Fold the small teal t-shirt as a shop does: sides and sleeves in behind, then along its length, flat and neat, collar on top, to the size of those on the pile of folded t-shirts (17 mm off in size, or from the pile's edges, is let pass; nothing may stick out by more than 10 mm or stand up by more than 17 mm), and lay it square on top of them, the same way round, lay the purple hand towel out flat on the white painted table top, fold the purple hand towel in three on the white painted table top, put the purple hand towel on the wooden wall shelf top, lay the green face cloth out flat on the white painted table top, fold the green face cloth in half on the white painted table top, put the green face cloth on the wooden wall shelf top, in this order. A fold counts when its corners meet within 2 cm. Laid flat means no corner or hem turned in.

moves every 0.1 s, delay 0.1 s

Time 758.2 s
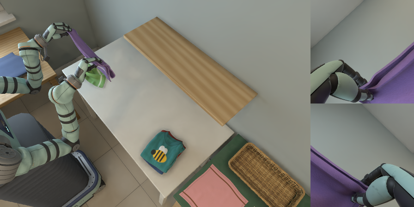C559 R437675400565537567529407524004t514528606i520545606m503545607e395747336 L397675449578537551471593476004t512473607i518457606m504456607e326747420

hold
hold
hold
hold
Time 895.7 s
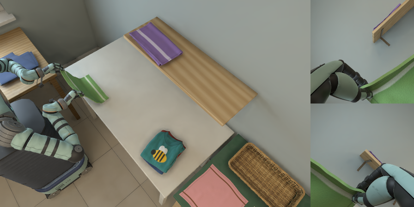C559 R387774425550569552554428544000t512530605i517540605m503539606e395769331 L347774472561569538446572456000t513470606i518458605m504460605e249780488

hold
hold
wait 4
R499502499500500501500e502497500 L500502500
R499506499499500501500 L500506500500500501500e500498502
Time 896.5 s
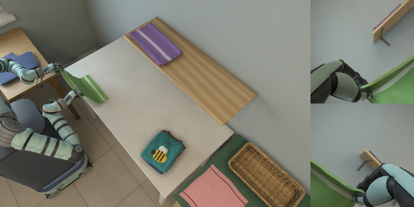C559 R387774425550569552554428544000t512530605i517540605m503539606e396769331 L347774472561569538446572456000t513470606i518458605m504460605e249780488

R500511500499499501500 L501510501499500502500e500499502
R501515500498499502500 L502514502499500502500
R502515501497500504500 L503516502498499503500
R503516503496500505500 L504516503496500504500
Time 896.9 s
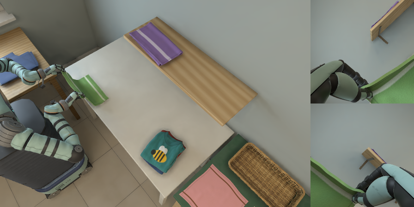C559 R387780425548572550556431546000t512530605i517540605m503539606e396769330 L348780473559572538444570455000t513470606i518458605m504460605e249780487

R505515504496500505500 L505514504495500506500e504497503
R507513505495500506500 L506512506495500507500
R509510507494500508500e507491506 L509511508494500508500
R511508509493500509500 L512509509493500509500
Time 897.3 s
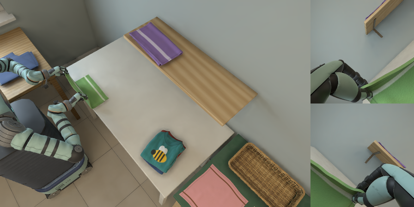C559 R390787427541579545562439550000t512530605i517540605m503539606e397767332 L351787476552579532438561450000t513470606i518458605m504460605e251779489

R513508510492500510500 L513507510492500509500
R513507511492500510500 L513507511492500509500
R513506511493500509500 L512507510493500509500
R512507510493499509500 L512506510493500509500e517491507
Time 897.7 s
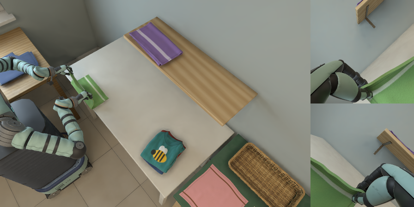C559 R395792432529589535569455557000t512530605i517540605m503539606e399764336 L357792480540589522431545443000t513470606i518459605m504460605e258777491

R512507509492499509500 L512507510493500509500e517490508
R512507509492500509500 L512507510492500509500
R511507509493500509500 L511506509492500509500
R511507509493500509500e505488513 L510506508493500509500
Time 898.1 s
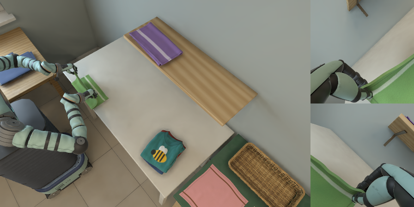C559 R401796436516596524574472561000t512530605i517540605m503539606e402760341 L362796485527596511426528439000t513470606i518459605m504460605e265774493

R510507508493500510500 L510507508493500509500
R509507507493500510500 L509507508492500509500
R508507507492500509500 L509507507492500509500
R508507507492500509500 L508507506493500509500
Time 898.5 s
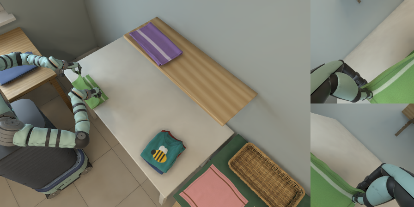C559 R405801440501599513577491563000t512530605i517540605m503539606e403755347 L366800488513599500423510437000t513470606i518459605m504460605e272770494

R508507506493500509500 L507507506493500509500
R507507506493500509500 L507507506493500509500
R506507505493500509500 L507507506493500509500
R506507505493500509500 L506507505492500509500
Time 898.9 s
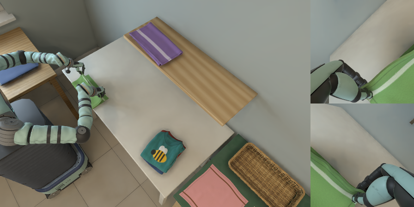C559 R408805442487599501577509563000t512530605i517540605m503539606e403754353 L369804491499599489423492437000t513470606i518459605m504460605e279768494

R506507504493500509500 L506507505492500509500
R505507504493500509500 L505507505493500509500
R505507504493500508500 L504507504493500508500
R504506503493500507500 L504506503494500508500
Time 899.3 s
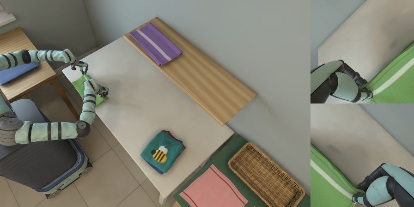C559 R410809444473596490574527561000t512530605i517540605m503539606e402753360 L371808493485596477426473439000t513470606i518459605m504460605e286765493

R503504502495500506500 L503504502496500506500
R502502501497500505500 L501502501497500504500
R500500500498500502500 L500500500498500502500
hold
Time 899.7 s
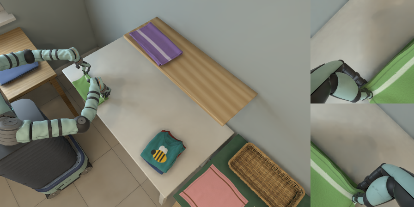C559 R412811445465592483571538559000t512530605i517540605m503539606e401753364 L373811494477593470428463441000t513470606i518459605m504460605e291764492

hold
hold
hold
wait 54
R500500500499500501500 L500500500499500501500
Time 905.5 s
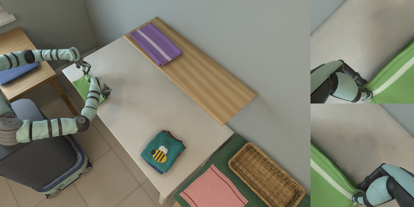C559 R412811445465592483572538559000t512530605i517540605m503539606e401753365 L373811494477593470428463441000t513470606i518459605m504460605e291764492

R501502500498500502500 L501502501498500503500
R501504501497500504500 L501504502497500504500
R502505501497500505500 L502505501497500505500
R501503501497500504500 L501504500497500504500
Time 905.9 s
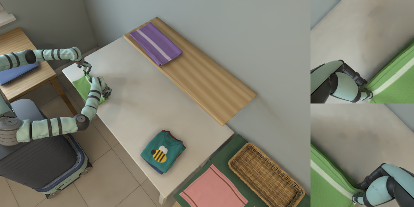C559 R412813446461590480570543557000t512530605i517540605m503539606e400753368 L373813494472590466430457443000t513470606i518459605m504460605e295763490

R500501500498500502500 L500502500498500503500
R500500499
hold
R499498500500500500500 L499498499
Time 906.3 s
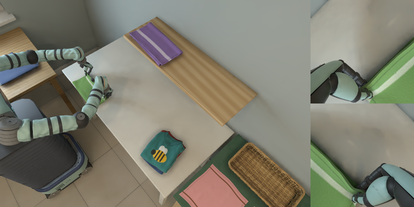C559 R413814446458588478568547556000t512530605i517540605m503539606e399753370 L374814494469588464432453444000t513470606i518459605m504460605e297762489

hold
hold
hold
hold
hold
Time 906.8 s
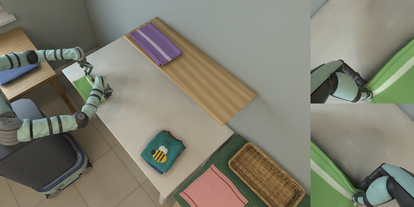C559 R413814446458588477568547556000t512530605i517540605m503539606e399753370 L374814494469588464432453444000t513470606i518459605m504460605e297762489

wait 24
R500498499499500500500t502515494i500494497m500499498 L500498500499499500500t502483494i499508497m500500499
R500497499t501500498i501509501m500513501 L500497500t501499498i500492501m499488501
R500497500t500486499i501523501m500522501 L500497500t500514499i500480502m499480501
Rt500482500i500525500m501522500 Lt500518499i500477501m500478501
R499497499t500483500i499520499m501514499 L500497499t500518499i500480499m500486499
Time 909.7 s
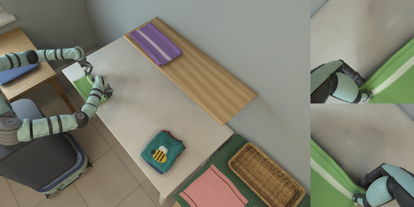C559 R413814446458588477568547556017t513524604i518553606m503554606e399753371 L374814495469588463432453444016t513475605i518449607m503446606e297762489

R499497499t500491500i499509499m500510499 Lt500509499i500489498m500491499
R500497500i500504500 L499497500i500493498m500495499
Rt500499500 L499497500
Li500496499
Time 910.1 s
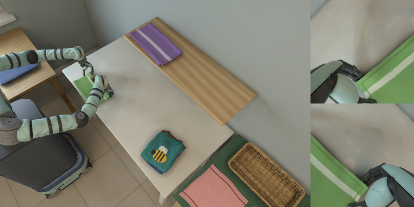C559 R413813446458588477568547556042t512512604i518567605m503566605e399752371 L374813495469588463432453444042t513488604i518434605m504434605e297762489

R499497499i500499500 L500497499i500499500
Li500501500
R500497499 L499496499i500502501
R499497499
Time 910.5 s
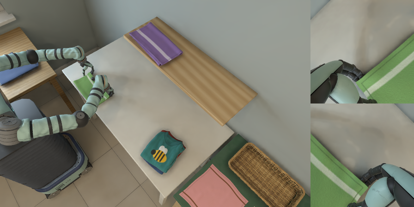C559 R413813446458588477568547556042t512512604i518566605m503567605e399752371 L374813495469588463432453444043t513488604i518432605m504433605e298761489

R499497499
hold
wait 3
R500498500 L500498501500501499500
R502498502 L502498502
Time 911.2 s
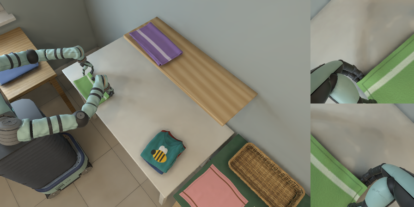C559 R414812446458588477568547556042t512512604i518566605m503567605e399752371 L375812495469588463432453444042t513488604i518434605m504433605e297761489

R504497504501500500500 L504497503
R505497504502500499500 L505496504501500499500
R504495503502500497500 L505495503502500497500
R502492502503500496500 L503493502503500496500
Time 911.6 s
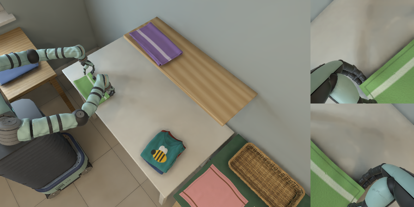C559 R416812448459589478569546556042t512512604i518566605m503567605e398751373 L377812497471589464431454444042t513488604i518434605m504433605e299760489

R501490501504500495500 L500491501505500495500
R500490500505500494500 L499490500505500494500
R499491499504500495500 L499490499504500495500
R499492499503500497500 L499492499503500497500
